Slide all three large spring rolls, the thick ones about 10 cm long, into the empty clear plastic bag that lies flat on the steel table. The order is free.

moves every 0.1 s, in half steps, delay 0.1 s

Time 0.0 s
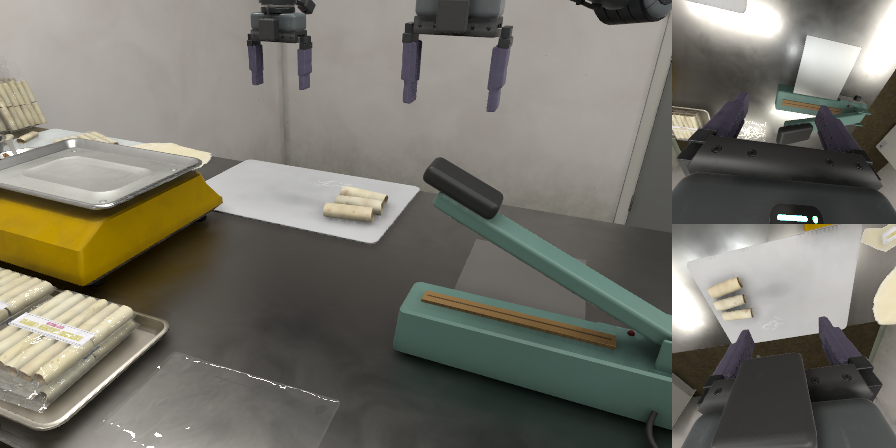C525 R470551504500600500409500541094e462449569 L533538409500600500591500459094e607504455

hold
R502500498
R507500493498500498500
R515500485495498495500
R523500476493496493500
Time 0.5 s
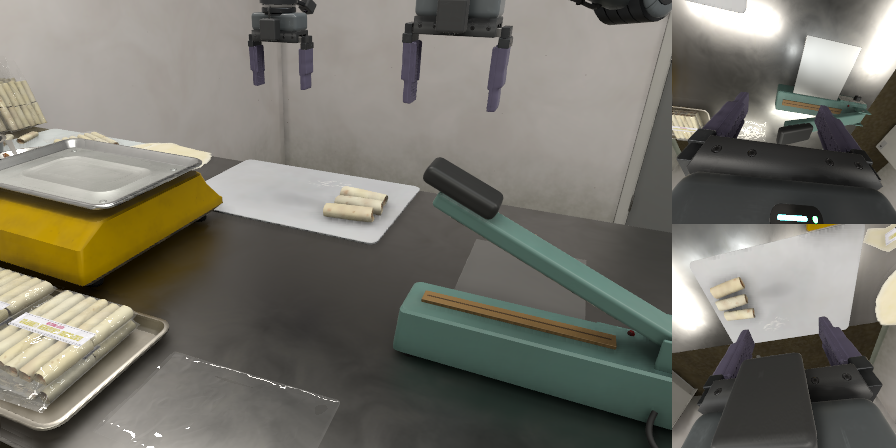C525 R471551503501600499409502541094e462450569 L533538409500600500591500459094e607504455

R534500464490494490500e503528496
R546500452486490487500
R559498441483484484500
R573500431481478484500e507560485
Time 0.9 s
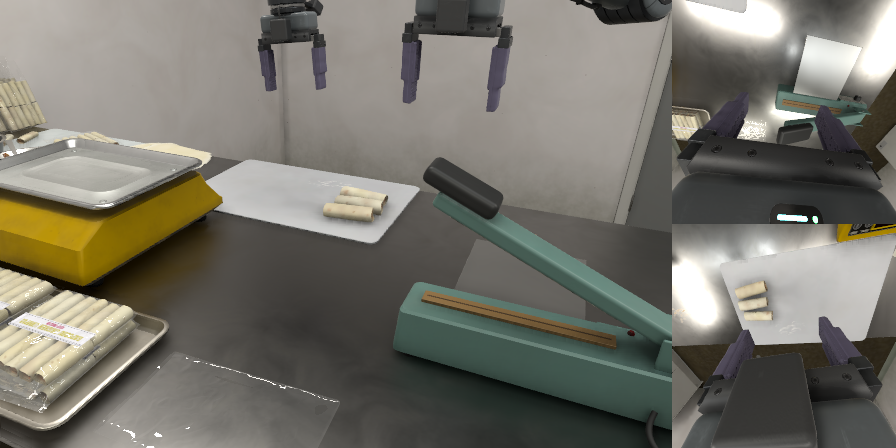C525 R479550494510599491407513534094e462456569 L532538409500600500591500459094e607504455

R580506427478472489500
R582516427476466499500
R585530436476460509500
R585538444476458518500
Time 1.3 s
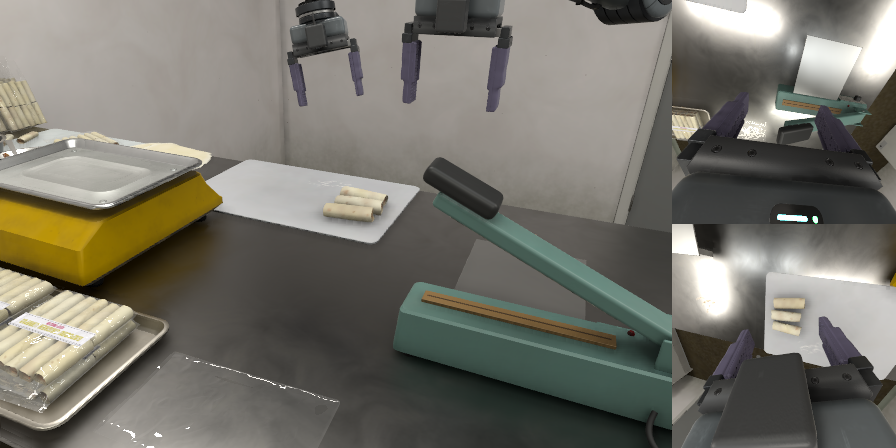C525 R497553477519596477402521508094e465472564 L533538409500600500591500459094e607504455

R583538454478456526500
R581534461481456533500e547584471
R580526467483458533500e554584474
R581518474485460534500e558574475
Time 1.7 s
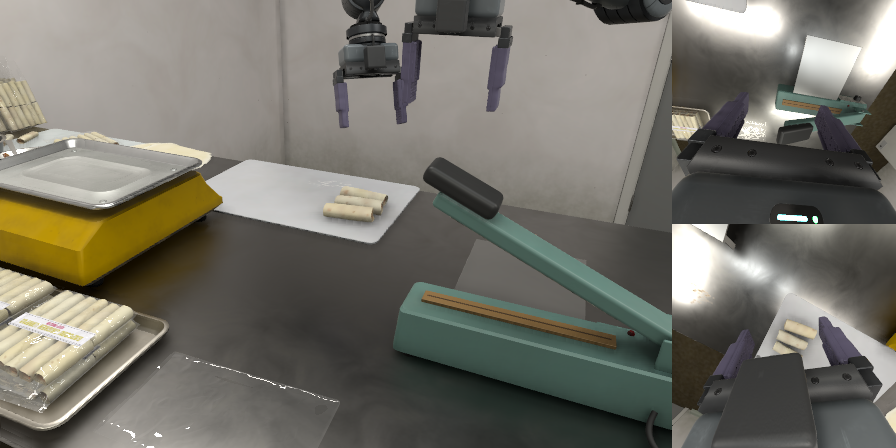C525 R516561467508594467404498472094e474491557 L533538409500600500591500459094e607504455

R577506475487462536500e559568473
R576494477489466536500e563564472
R573484480491468535500e565558472
R569476483493470533500e564550474
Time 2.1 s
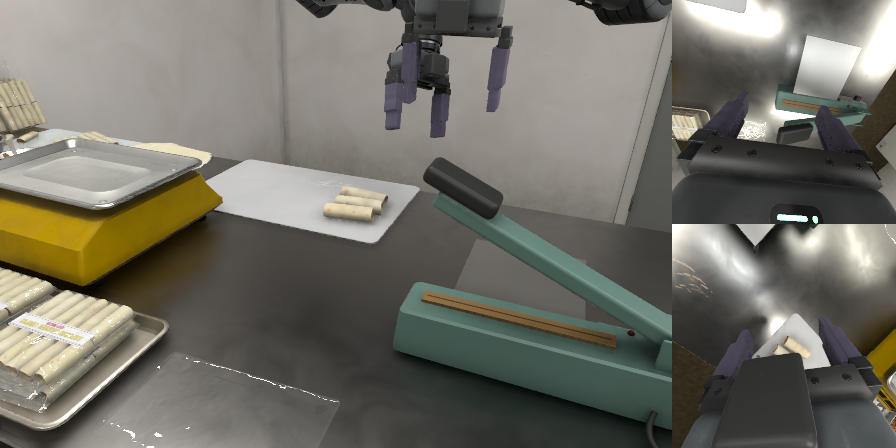C525 R533561461493591459420470448094e487507551 L533538409500600500591500459094e607505455

R562470486496472532500e562546478
R557466489496476530500e558538477
R550464494496478528500e552530476
R542464494497482524500e547524479
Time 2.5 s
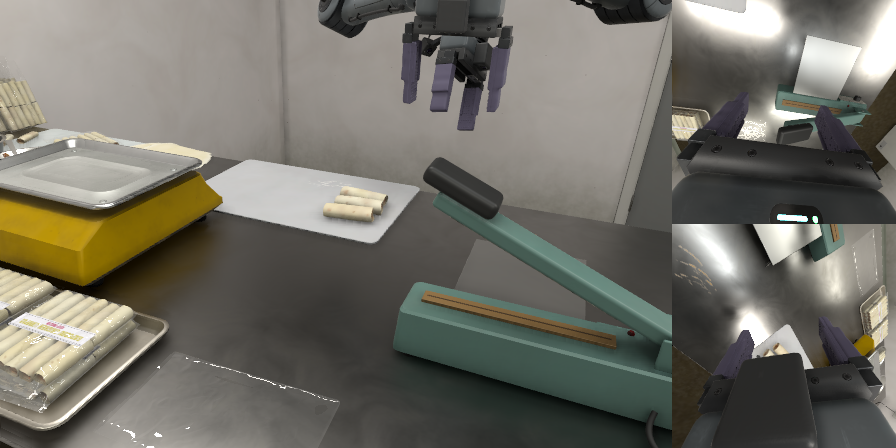C525 R547555459481586453442452434094e501517545 L533538409500600500591500459094e607504455

R533468497500486520500e540520484
R527474499501490516500e533514486
R520478500500492512500e527510489
R513484498500494508500
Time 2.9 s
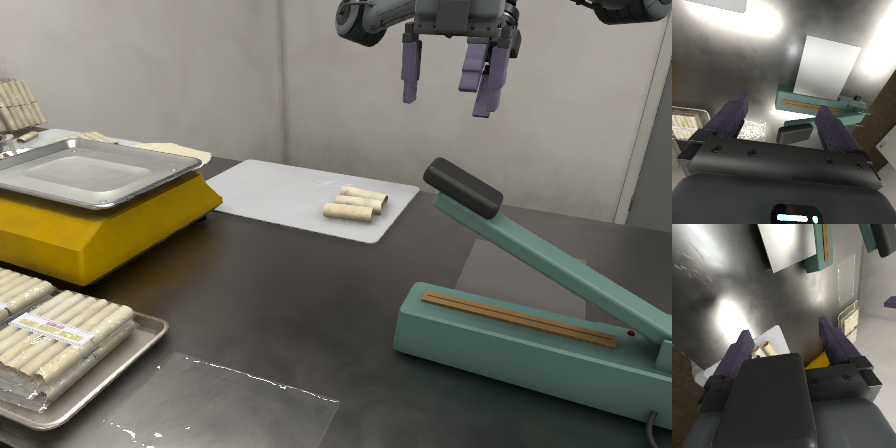C525 R554548458474583451457444429094e510522542 L533538409500600500591500459094e607504455

hold
R500498500500500502500
R500500500
hold
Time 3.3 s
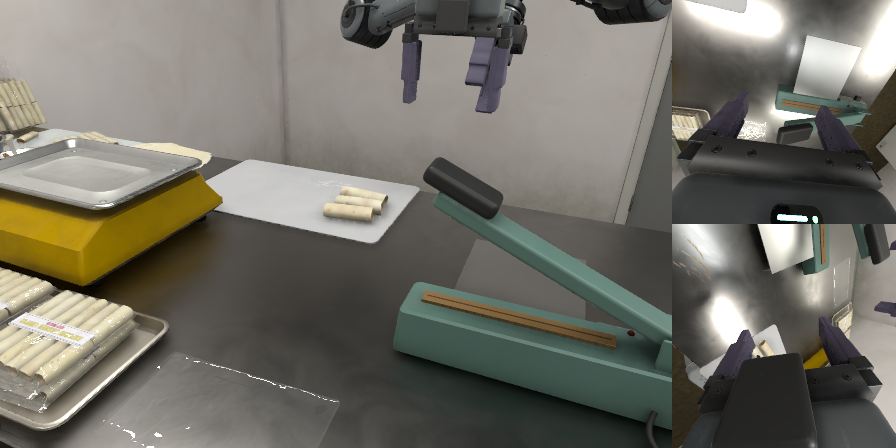C525 R555546458472582450460443428094e513523541 L533538409500600500591500459094e607504455

hold
B501499498
B504496492
B510492481
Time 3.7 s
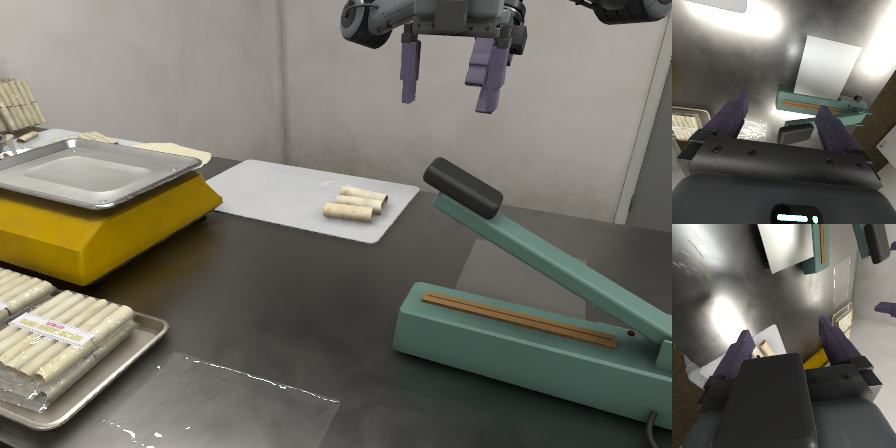C525 R555546458472582450460443429094e513523540 L532538410500600500591500458094e606504455

B516486469
B521481459
B525476450
B529473441
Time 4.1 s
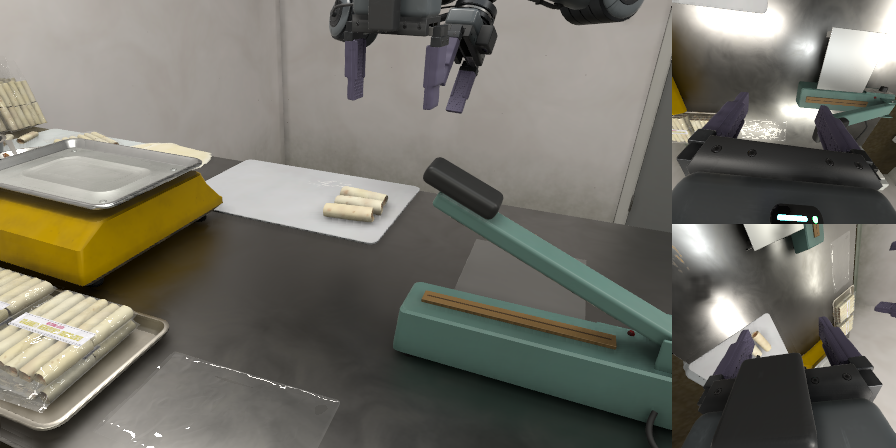C525 R538546459467582454452443433094e507523545 L511538414500600500586500449094e592504451

B532470435
B534467430
B536465426
B537464424
